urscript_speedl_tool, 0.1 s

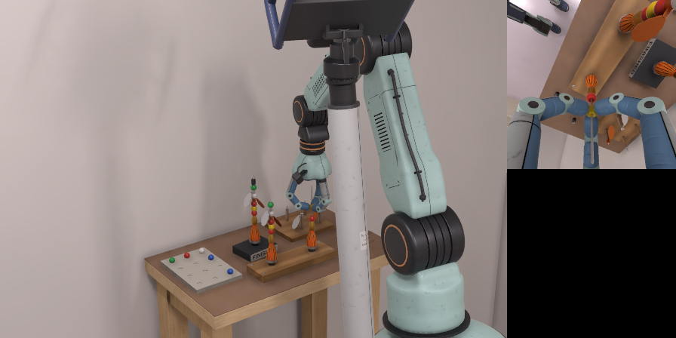R 122 807 1798, 0 100 1, -56 -1 83, 9, tips 0 -13 132, 11 6 132, -11 6 132. Base. Camera 937, -1 36 93, 100 2 0

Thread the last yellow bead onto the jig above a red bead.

speedl(in_tool([0.000, 0.001, 0.041, 0.00, 0.00, 0.00]), a=5)
rq_move(255)
set_thumb([0.000, 0.000, 0.000])
set_index([0.000, 0.000, 0.000])
set_middle([0.000, 0.000, 0.000])
set_base([0.000, 0.000, 0.00])
